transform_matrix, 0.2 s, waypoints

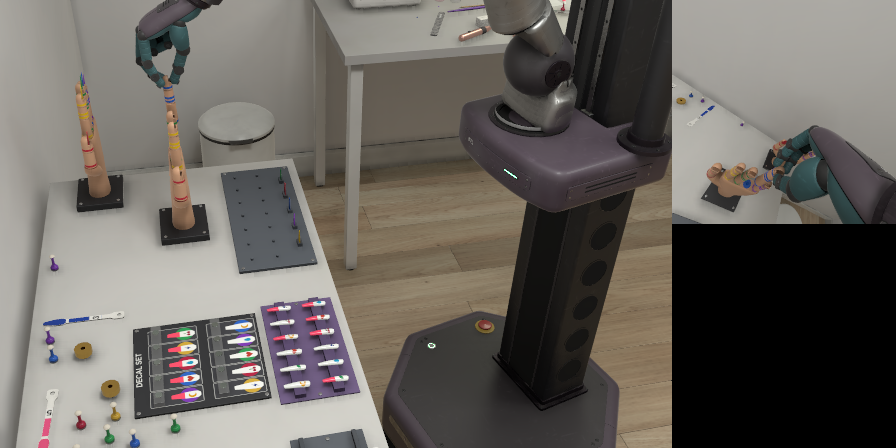R 630 -232 1054, 0 -2 -100, 95 -31 1, 6, tips 14 36 125, 24 57 126, 6 56 125, -10 43 56, -22 42 51. Base. Camera 922 966 1629, -37 -72 -58, -90 44 1
matrix: 0.309 0.951 0.003 0.630 0.951 -0.309 -0.017 -0.232 -0.015 0.009 -1.000 1.054; gripper: 0.006; thumb: 0.014 0.036 0.125; index: 0.024 0.057 0.126; middle: 0.006 0.056 0.125; ring: -0.010 0.043 0.056; little: -0.022 0.042 0.051
base: 0.000 0.000 0.000

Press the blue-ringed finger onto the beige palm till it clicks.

matrix: 0.295 0.955 0.013 0.631 0.956 -0.295 -0.016 -0.232 -0.011 0.017 -1.000 1.017; gripper: 0.000; thumb: 0.016 0.048 0.121; index: 0.023 0.050 0.123; middle: 0.006 0.052 0.123; ring: -0.011 0.042 0.056; little: -0.021 0.041 0.051
